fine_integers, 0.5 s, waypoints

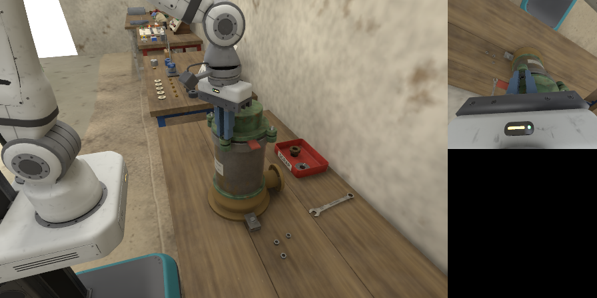R 451 -58 296, 0 1 -100, -55 83 0, 12. Base. Camera 328 -515 582, 21 79 -58, 96 -26 -2
45118,-5786,29629,-9095,30029,72,1200,0,0,0

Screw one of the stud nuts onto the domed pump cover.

45106,-5745,29606,-2236,31321,70,2318,-9,0,0
